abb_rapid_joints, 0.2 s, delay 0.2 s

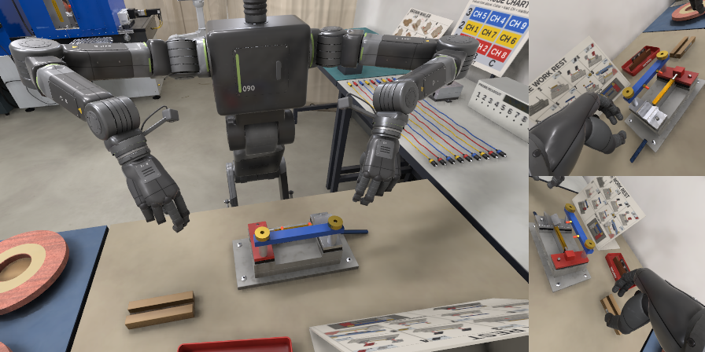R joints 116 67 -119 114 88 -46 15, 453 -257 199, -1 0 -100, 84 54 -1, 40, tips 15 19 124, 23 74 125, 6 74 125, -10 40 66, -21 39 60. L joints 91 60 -94 120 69 -54 48, 442 162 177, -5 -14 -99, -93 38 0, 19, tips 16 -31 123, 23 -65 125, 6 -64 124, -10 -40 65, -21 -39 59. Torso joints 380. Base. Camera 895 -127 638, -77 11 -63, 17 98 -3
T_ROB_R: MoveAbsJ [116.1,67.3,-118.8,114.0,88.1,-46.1,15.3], vmax, fine, tool0;
T_ROB_R: g_MoveTo 39.9;
T_ROB_R: Set_thumb [15.4,19.1,124.2];
T_ROB_R: Set_index [23.2,74.1,124.8];
T_ROB_R: Set_middle [6.2,73.9,125.0];
T_ROB_R: Set_ring [-9.6,39.9,66.1];
T_ROB_R: Set_little [-21.3,38.6,59.8];
T_ROB_L: MoveAbsJ [90.8,59.7,-93.6,119.9,68.8,-54.0,48.2], vmax, fine, tool0;
T_ROB_L: g_MoveTo 18.9;
T_ROB_L: Set_thumb [15.5,-30.6,123.3];
T_ROB_L: Set_index [23.5,-64.8,124.6];
T_ROB_L: Set_middle [6.1,-64.3,124.0];
T_ROB_L: Set_ring [-9.9,-40.0,65.1];
T_ROB_L: Set_little [-21.4,-39.3,58.5];
Set_torso [380.0];
Set_base [0.0,0.0,0.0];

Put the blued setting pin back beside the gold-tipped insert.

T_ROB_R: MoveAbsJ [104.3,72.9,-104.7,99.2,118.6,-60.2,-44.2], vmax, fine, tool0;
T_ROB_R: g_MoveTo 40.1;
T_ROB_R: Set_thumb [15.6,18.7,123.9];
T_ROB_R: Set_middle [6.7,73.9,124.9];
T_ROB_R: Set_ring [-9.6,39.9,65.8];
T_ROB_R: Set_little [-21.1,38.6,59.8];
T_ROB_L: MoveAbsJ [81.4,61.6,-95.8,126.0,45.2,-59.2,79.3], vmax, fine, tool0;
T_ROB_L: g_MoveTo 25.4;
T_ROB_L: Set_thumb [14.8,-26.7,124.1];
T_ROB_L: Set_index [24.1,-66.8,125.3];
T_ROB_L: Set_middle [6.1,-67.4,124.9];
T_ROB_L: Set_ring [-9.7,-40.6,65.4];
T_ROB_L: Set_little [-21.3,-39.3,59.5];
Set_base [-0.1,0.0,0.0];
